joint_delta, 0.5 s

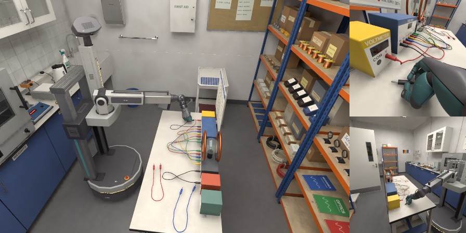R joints -14 83 214 -43 -72 124, 826 63 3, 47 3 -88, 0 -100 -4, 0, tips 17 36 104, 19 58 103, 7 33 78, -8 29 69, -18 31 61. Torso joints 611. Base. Camera 761 -1453 1152, -5 81 -59, 100 7 1

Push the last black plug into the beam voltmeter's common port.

R500500500500500500508t500491500i499509502m500502507r500501507l500501506 B500500500
